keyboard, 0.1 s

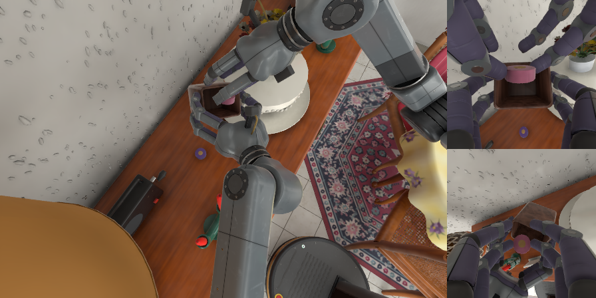R -14 434 313, -62 78 5, 60 44 67, 32, tips 22 -26 176, 22 25 176, -22 27 176, -22 -26 176. L -28 504 309, -39 31 86, 90 33 29, 94, tips 22 58 176, 22 -56 176, -22 -53 176, -22 60 176. Camera 1877, -3 93 35, 100 3 0

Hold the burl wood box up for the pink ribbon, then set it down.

R> a1 f1 w1 x1 L> x15
